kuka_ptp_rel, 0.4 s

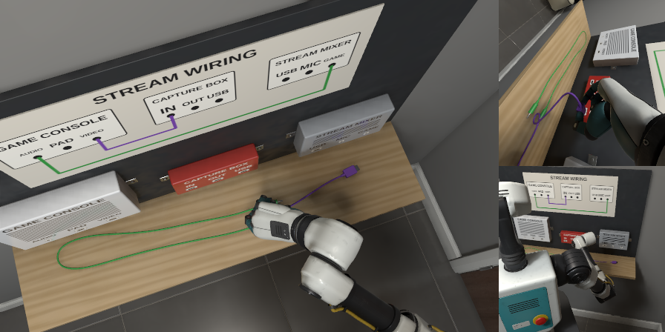R joints 10 30 109 30 -66 -51, 530 -378 997, 44 -44 -78, 68 74 -3, 8, tips 18 30 108, 18 60 109, 6 45 63, -10 43 56, -22 42 50. Torso joints 434. Base. Camera 419 -185 2037, 19 -22 -96, -76 -65 0

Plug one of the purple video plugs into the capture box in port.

PTP_REL {A1 2.46, A2 -2.95, A3 -0.17, A4 5.53, A5 0.92, A6 -12.11}
GRIP(0.0)
SET_index({index_x -0.2, index_y 1.0, index_z 1.0})
